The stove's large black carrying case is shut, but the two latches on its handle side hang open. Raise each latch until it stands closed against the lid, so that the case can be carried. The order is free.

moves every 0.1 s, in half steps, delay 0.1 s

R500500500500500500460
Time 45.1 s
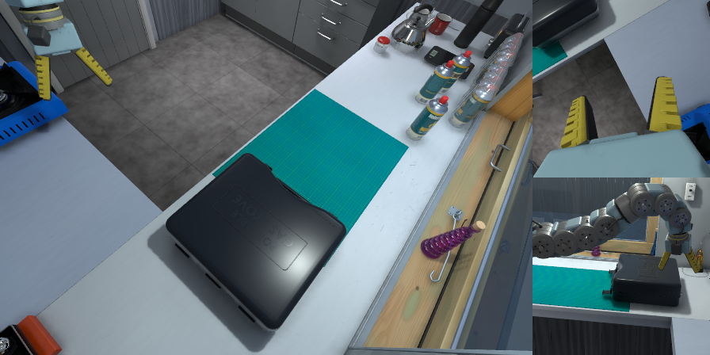C558 R408613368510595472420491440092e430570432

R505502489496490499460e493494502
R513504473490476497462e484484504
R521504458483464495500e477482502
R527504445474454495500e480500490
R534506441469448498500e488512484
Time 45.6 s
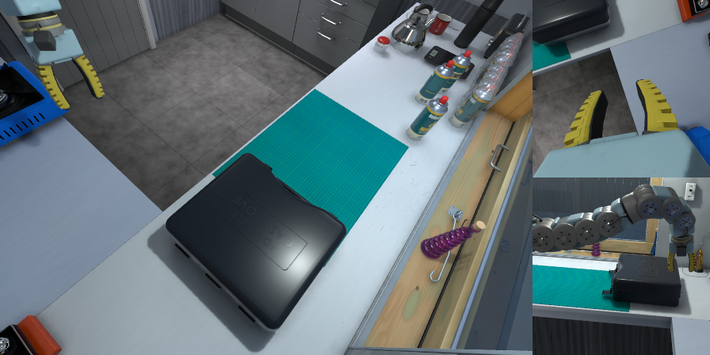C558 R412614361520592467434487426051e426567432

R538506436465446501500e493522480
R544508437463448507500
R548512434461450513500
R554518436463450521500
R558518437463452530500
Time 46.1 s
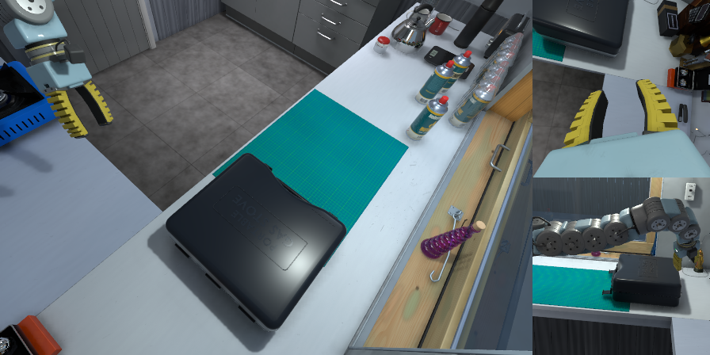C558 R425617342535580452484455412051e428577423

R556514446470462529500
R539508463479476523500e541524484
R528504474486484521500e541524484
R527502476489486520500e542522482
R530502473489484520500e549530472
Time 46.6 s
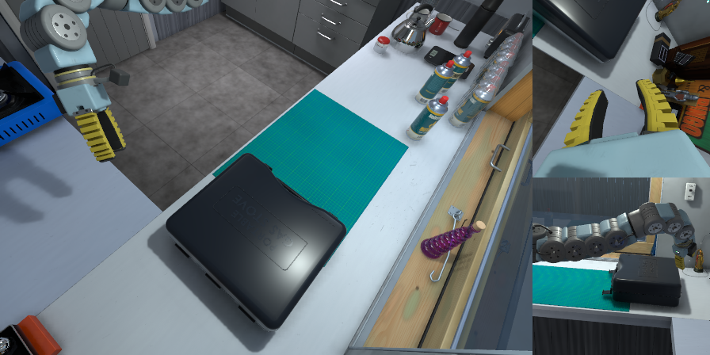C558 R435619332530578446515440422051e437582418

R529504475490484520500e564542461
R531504475492486523500e579542453
R533508478493486525500e585536452
R535508478493486525500e585528454
R539510479495484528500e593524454
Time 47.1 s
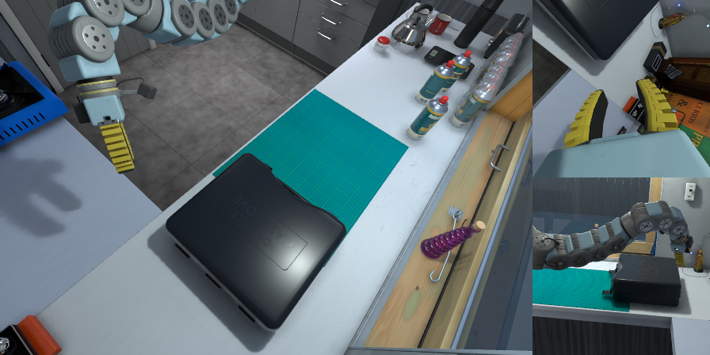C558 R443620326522579443539439431051e455592408

R546510481497482534500e610516453
R554514483498482539500e622512454
R559514487499480541500e631512460
R564514492501478542500
R566510495503478544500
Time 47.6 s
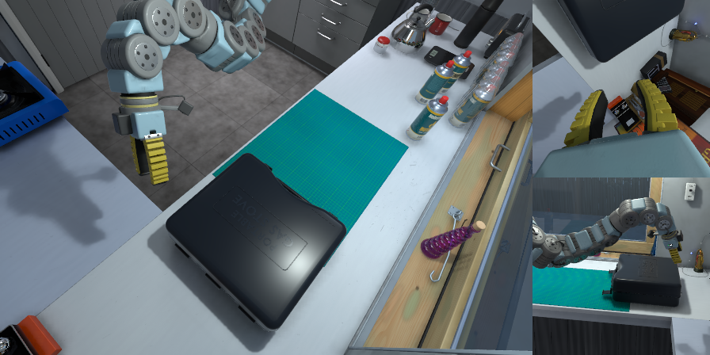C558 R457623322506581442568455443051e485597397

R567506497504478547500
R573502499506476549500
R577498506505474551500
R582496511507472552500
R582496518509470550500
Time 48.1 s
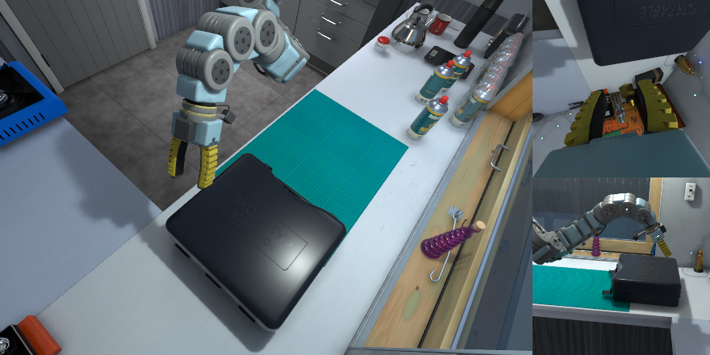C558 R476624323484581444592492462051e520598394

R586498525513466551500
R591502532515464552500
R591502539518462550500
R592506545522462549500
R588508550526460548500
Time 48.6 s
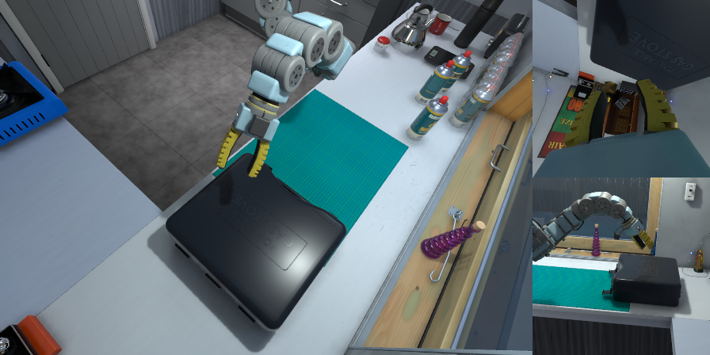C558 R500625332467577445592538498051e553600404

R582510551527460546500
R575512551528460543500
R569516551529462539500
R564524554530460537500e553540551
R563532560533458538500
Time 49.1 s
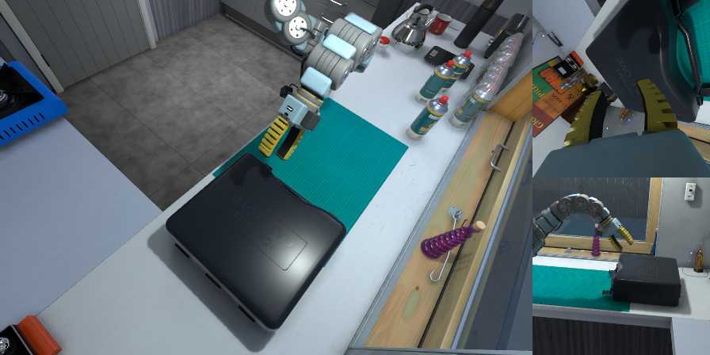C558 R521629347457575450563565542051e575605421

R554540562535456538500
R549548558536454536500
R537556555534452534500e516542564
R527560553535452532500e508544564
R514568549534452530500e495550559
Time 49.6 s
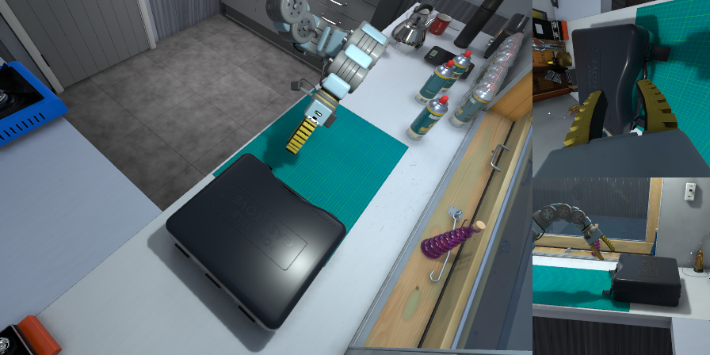C558 R533642363452575454513558580051e584616439

R505570545535450526500e484552552
R494572540535448526500e482538545
R491570533533448523500e481528540
R484570531534446521500e468544529
R478564527532446519500e463544521
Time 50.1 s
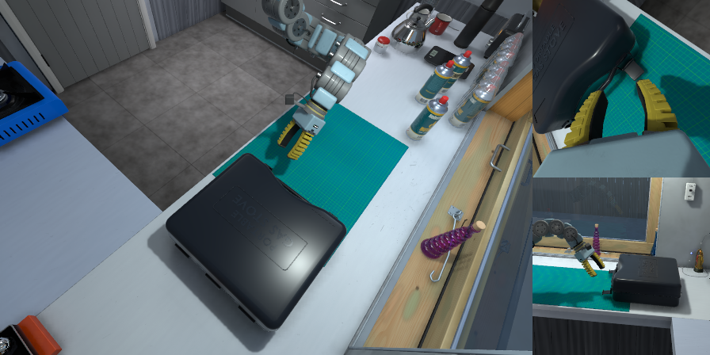C558 R533662375456578456459526587051e581628454

R480554522527452515500
R483544518522460512500
R488532513516468508500
R491524512513478506500
R496512507507488504500
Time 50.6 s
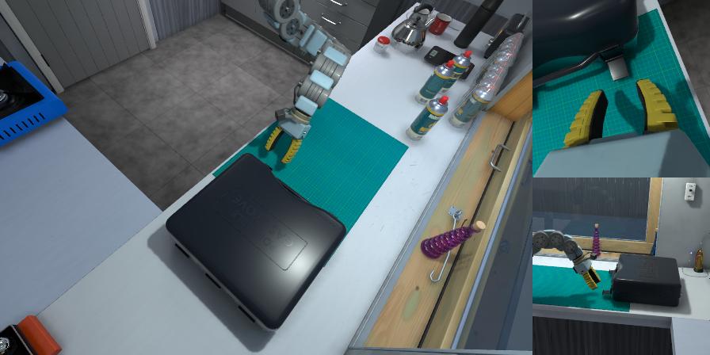C558 R528675380463583457426502567051e573636459

hold
hold
hold
R492516490500498500500
R485532479500496500500e491506487
R481536476e488510482
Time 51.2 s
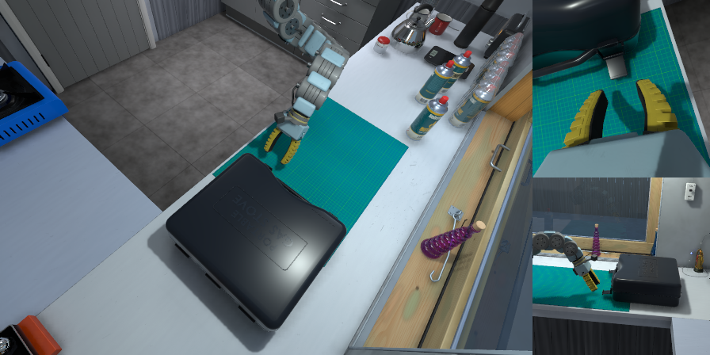C558 R527677380464583457423500564051e571638459

R483532479e479524484
R484522483e476528488
R490512489e481522493
R497506495
R498504499
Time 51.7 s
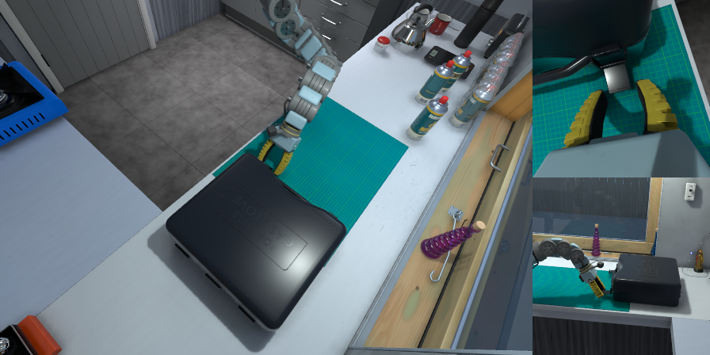C558 R522684374464583457423499564051e567643454

hold
hold
R500500500500500500476
hold
hold
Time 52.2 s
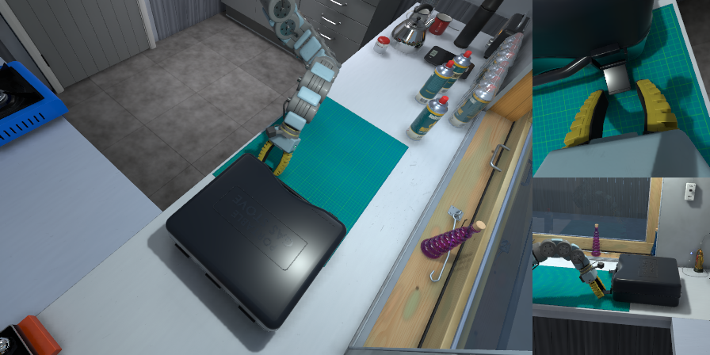C558 R522685374464583457423500564044e566644454

hold
hold
hold
R501492502500500500493
R503482503500500500504
R501474502
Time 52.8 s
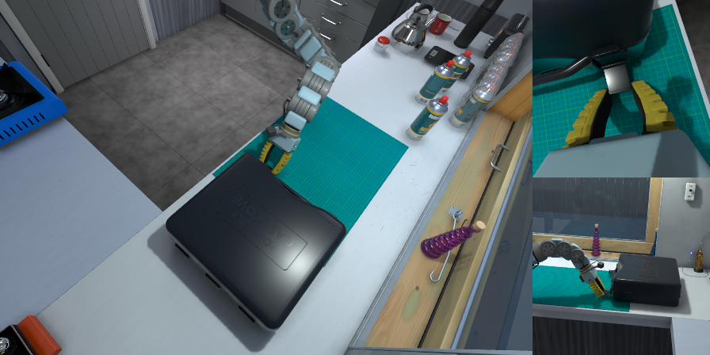C558 R522684374464583457423500564034e566643454

R499470498
R494468492498500499504
R489468487
R484472481
R483476477e497488466
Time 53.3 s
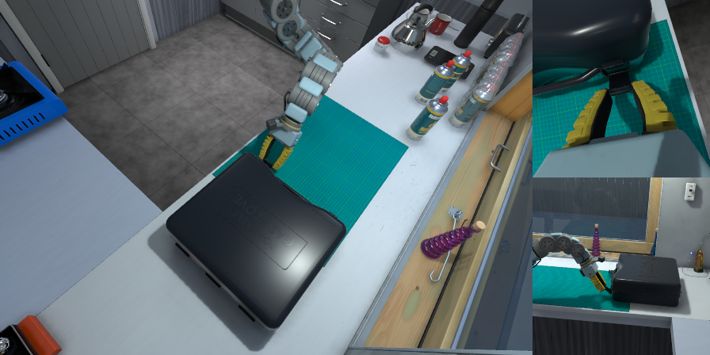C558 R521676373465583457423500563034e566641451

R483484479e498490470
R486490482
R489494487
hold
R499498498
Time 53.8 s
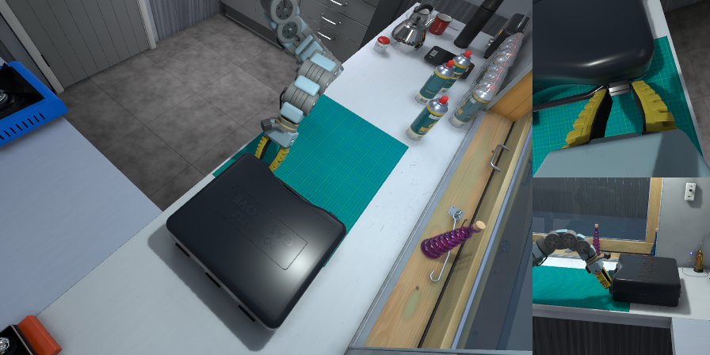C558 R517672368465583457423500563034e565639444

hold
hold
hold
R500498500500500500520
hold
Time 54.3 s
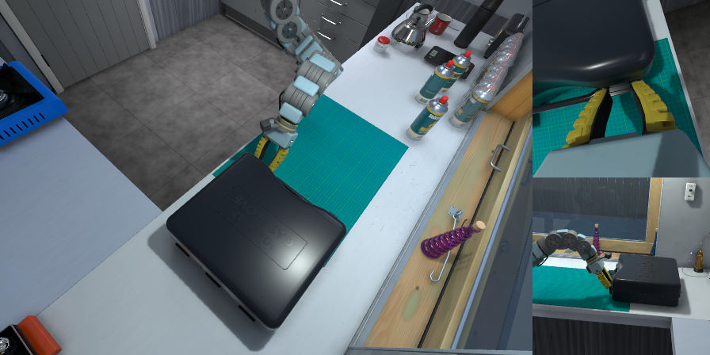C558 R517672368465583457423500563034e565639443

hold
hold
R503500503
R515500514
R531498523
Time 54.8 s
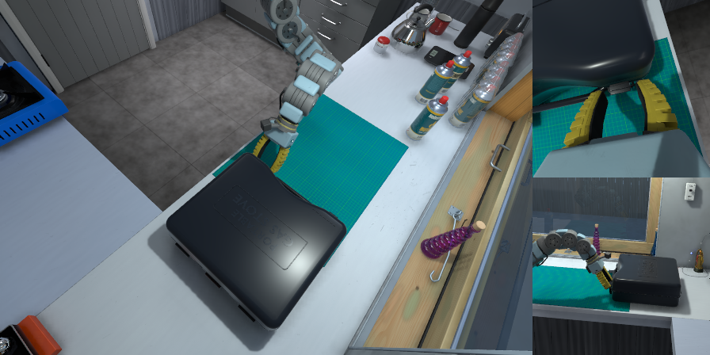C558 R518672369465583457423500563051e565639444

R560498522
R585500514e542492536
R595502492e545488516
R594502467500500500500e538490489
R586502450e530492471
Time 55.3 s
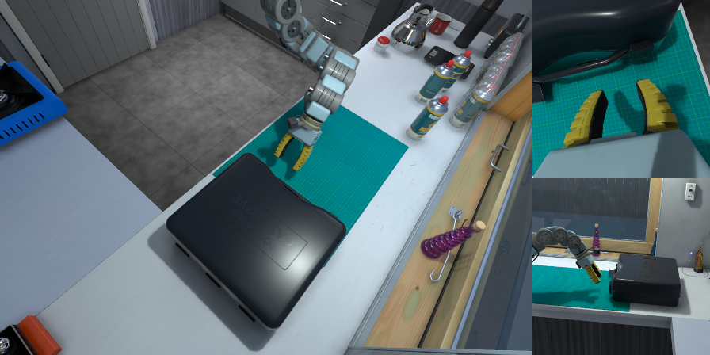C558 R538672371464583456423500564051e574638451

R581506445500500500500e527492460
R578508438e523492452
R578510434499498498500e518490447
R573512435
R573510435
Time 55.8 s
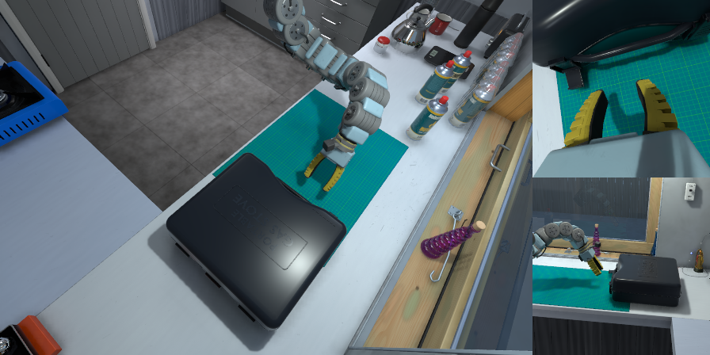C558 R560674354462582456423499564051e581636439

R565510443
R553508450499498498500
R539510463
R526508474
R512506487
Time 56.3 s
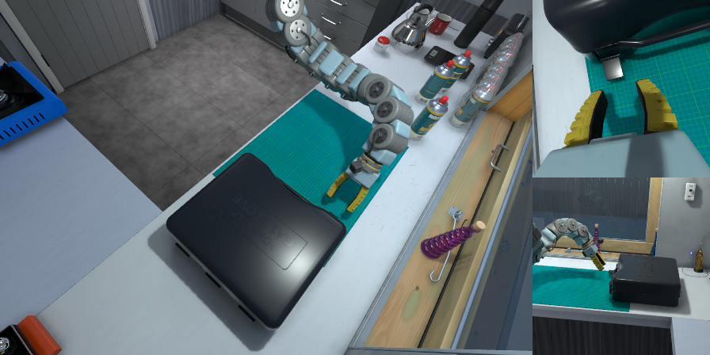C558 R576676340462581456423499564051e584633424

hold
hold
hold
R492516492
R484530481500502500500
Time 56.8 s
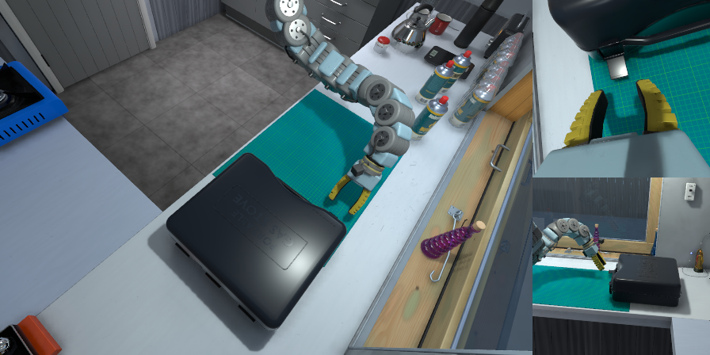C558 R577677339463582456423500563051e583633422

R479534476
R481528476
R488522484
R492512490
R495506495
